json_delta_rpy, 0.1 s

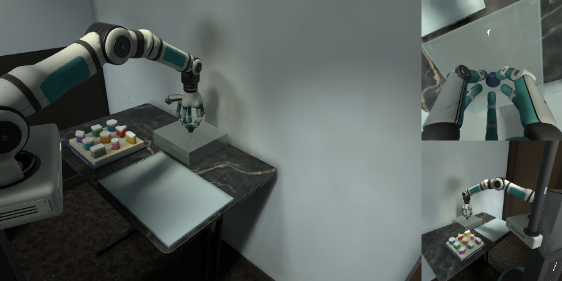R 657 397 863, 0 0 -100, 78 63 0, 38, tips 0 -27 146, 25 -8 146, 15 22 147, -16 22 146, -26 -9 147. Base. Camera 255 -662 1455, 37 77 -51, 91 -41 4

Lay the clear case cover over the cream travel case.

{"arm": {"position": {"x": 0.7, "y": 0.4, "z": -3.3}}}
